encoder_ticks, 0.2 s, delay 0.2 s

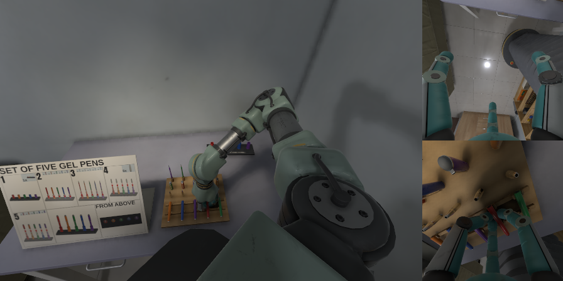R joints 83 56 -123 128 81 -74 -69, 329 -273 31, 0 0 -100, -99 17 0, 6, tips 0 -8 147, 15 9 150, -7 4 147. L joints 109 58 -80 126 -115 132 -67, 359 269 369, 0 0 -100, 0 -100 0, 142, tips 0 82 147, 71 -41 147, -71 -41 147. Torso joints 377. Base. Head -45 42. Camera 84 -59 668, 52 -52 -67, -71 -71 0
2992,2688,644,3509,2965,1203,1263,6,0,-8,147,15,9,150,-7,4,147,3286,2711,1135,3482,740,3550,1285,142,0,82,147,71,-41,147,-71,-41,147,377,0,0,2048,1538,2527

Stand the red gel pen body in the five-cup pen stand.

3113,2725,649,3589,3069,1122,1281,0,0,-4,145,2,1,144,-4,6,146,3286,2711,1136,3482,740,3550,1286,142,0,82,147,71,-41,147,-71,-41,147,377,0,0,2048,1538,2527
